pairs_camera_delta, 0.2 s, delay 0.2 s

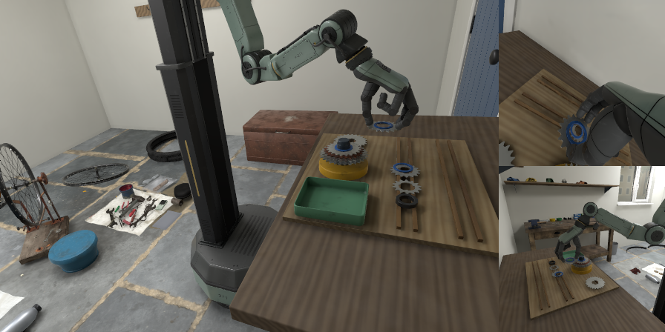R 354 -120 779, 11 87 48, 88 14 -46, 53, tips 20 20 149, 31 91 150, 8 92 150, -14 52 68. Base. Camera 1298, -12 -87 -48

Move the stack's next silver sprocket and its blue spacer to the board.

position x=+70 y=+34 z=+28 rotation rx=+0.1 ry=+0.2 rz=-0.5 grip=-15 thumb thumb_x=+1 thumb_y=+17 thumb_z=-3 index index_x=-1 index_y=-8 index_z=-1 middle middle_x=+0 middle_y=-9 middle_z=-3 ring ring_x=+0 ring_y=-1 ring_z=+0 | base forward=+0 left=+0 turn_left=+0.0
